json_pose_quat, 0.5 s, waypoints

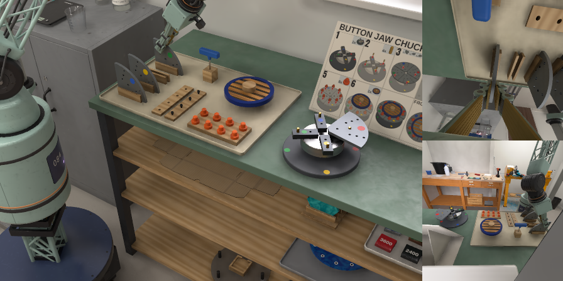R 459 406 107, -49 29 -82, -51 -86 0, 9. Base. Camera 778 -1314 1025, -7 78 -62, 100 6 -4
{"arm": {"position": [0.459, 0.406, 0.107], "rotation": [0.078, -0.920, 0.254, 0.288], "gripper": 0.009}, "base": [0.000, 0.000, 0.000]}

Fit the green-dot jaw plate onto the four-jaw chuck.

{"arm": {"position": [0.464, 0.401, 0.172], "rotation": [0.085, -0.911, 0.274, 0.296], "gripper": 0.000}}
